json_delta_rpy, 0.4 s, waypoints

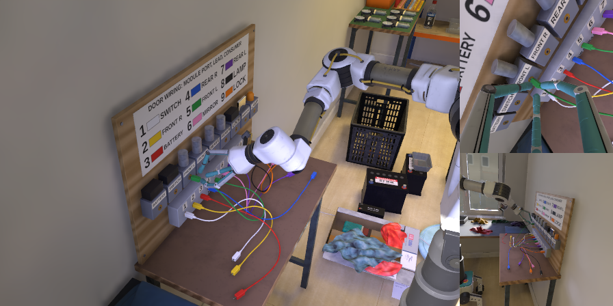R 704 -51 225, 77 -9 -63, -63 8 -77, 19, tips 0 -15 199, 14 9 199, -14 9 199. Base. Camera 268 869 1025, 29 -76 -58, -93 -36 0

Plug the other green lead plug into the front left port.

{"arm": {"position": {"x": -0.4, "y": -2.1, "z": -8.8}, "rotation": {"roll": -0.1, "pitch": -0.2, "yaw": 0.6}, "grip": 0.03, "thumb": {"thumb_x": 0.0, "thumb_y": 7.3, "thumb_z": 0.7}, "index": {"index_x": -6.4, "index_y": -4.9, "index_z": 0.0}, "middle": {"middle_x": 5.8, "middle_y": -4.0, "middle_z": 0.0}}, "base": {"forward": 0.0, "left": 0.6, "turn_left": 0.0}}
